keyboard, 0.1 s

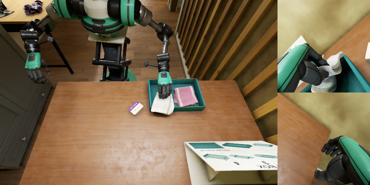R -512 605 494, 12 97 -22, 10 -23 -97, 53, tips 15 13 124, 21 81 125, 4 82 125, -13 81 121, -28 83 110. L 128 677 416, 4 82 -57, 9 56 82, 4, tips 11 -32 124, 22 -50 126, 4 -51 127, -13 -50 123, -28 -49 110. Base. Camera 774, 0 84 55, 100 0 0

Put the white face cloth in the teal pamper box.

L> f4 w6 i2 x4
